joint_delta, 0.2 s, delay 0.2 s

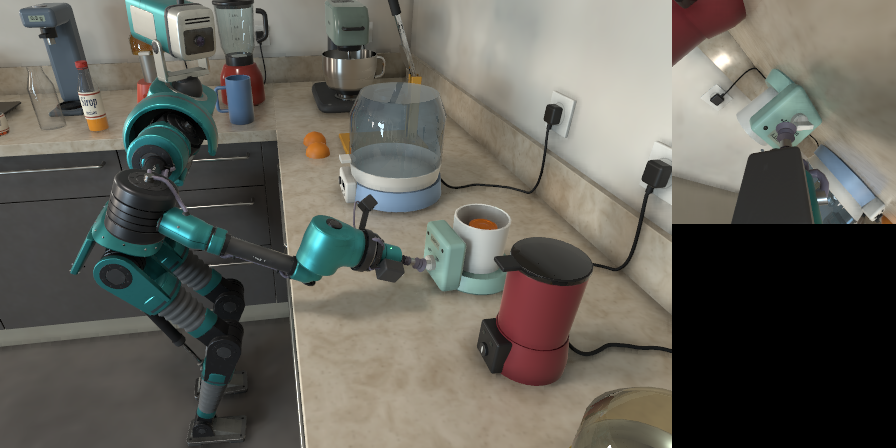R joints 67 96 -64 89 1 12 -161, 509 -533 61, 91 10 -41, -42 30 -86, 40. Torso joints 388. Camera 276 -1153 530, 12 85 -51, 99 -14 -1

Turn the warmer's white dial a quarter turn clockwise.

R689610349565387552619500 T499
